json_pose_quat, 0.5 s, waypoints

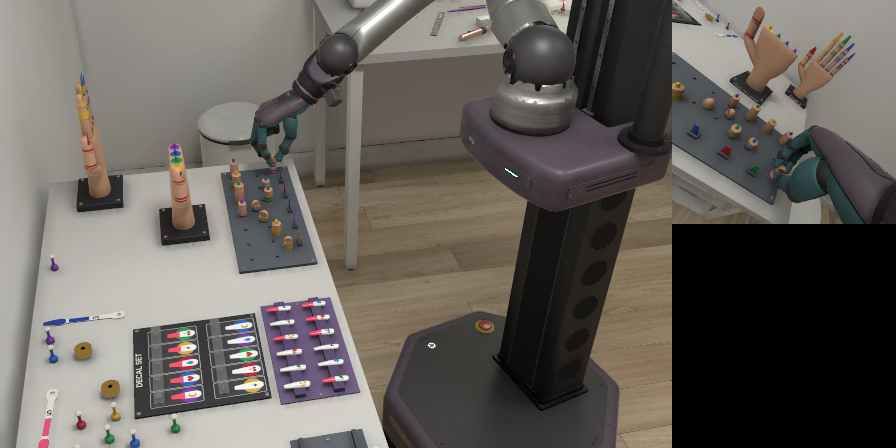R 417 -311 807, 8 -3 -100, 97 -23 9, 4, tips 15 38 124, 24 56 125, 5 57 125, -10 43 56, -22 42 51. Base. Camera 922 966 1629, -37 -72 -58, -90 44 1
{"arm": {"position": [0.417, -0.311, 0.807], "rotation": [0.037, 0.785, 0.618, 0.023], "gripper": 0.004, "thumb": [0.015, 0.038, 0.124], "index": [0.024, 0.056, 0.125], "middle": [0.005, 0.057, 0.125], "ring": [-0.010, 0.043, 0.056], "little": [-0.022, 0.042, 0.051]}, "base": [0.000, 0.000, 0.000]}

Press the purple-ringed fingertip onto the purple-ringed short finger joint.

{"arm": {"position": [0.416, -0.311, 0.795], "rotation": [0.037, 0.786, 0.617, 0.022], "gripper": 0.000, "thumb": [0.017, 0.058, 0.116], "index": [0.022, 0.046, 0.121], "middle": [0.005, 0.047, 0.121], "ring": [-0.010, 0.043, 0.055], "little": [-0.021, 0.041, 0.052]}, "base": [-0.001, 0.000, 0.000]}
